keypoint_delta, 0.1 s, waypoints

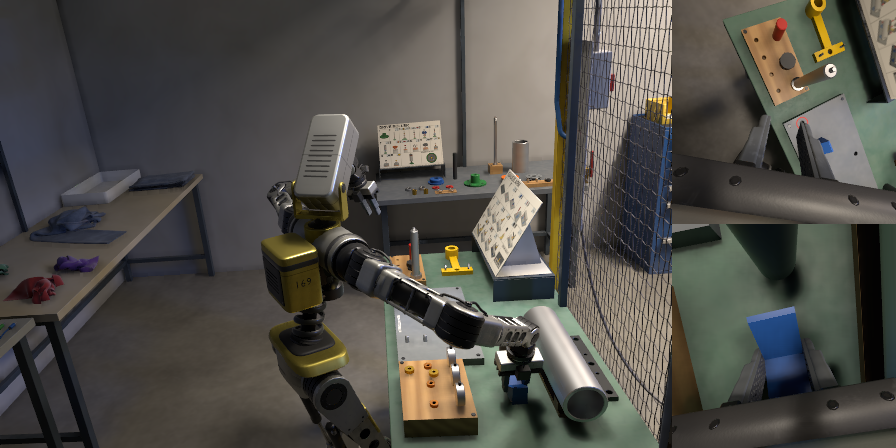R 388 969 1230, -1 97 26, 100 0 3, 40. L 71 676 1899, 36 91 18, 75 -17 -64, 32. Base. Camera 1775, -3 35 94, 100 10 0

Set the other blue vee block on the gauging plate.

R503430500508500495480500505 L500499500 B500500500
